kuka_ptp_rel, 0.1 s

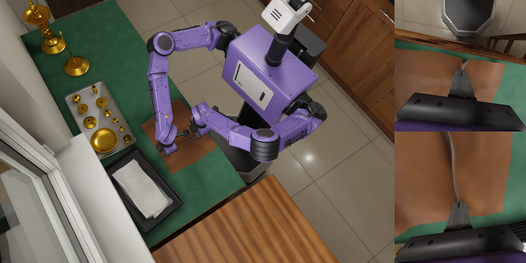R joints 107 20 55 90 89 73 -133, 516 -74 17, 0 0 -100, 13 99 0, 2. L joints 114 2 58 108 -56 -64 105, 349 -51 18, 0 0 -100, 13 99 0, 2. Torso joints 693. Base. Camera 796 329 1335, -31 -27 -91, -76 65 7

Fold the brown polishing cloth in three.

R: PTP_REL {A1 0.06, A2 0.07, A3 -0.01, A4 0.12, A5 -0.02, A6 0.00, A7 0.04}
R: GRIP(0.0)
L: PTP_REL {A1 0.09, A2 0.05, A3 0.03, A4 0.10, A5 0.05, A6 -0.01, A7 0.03}
L: GRIP(0.5)
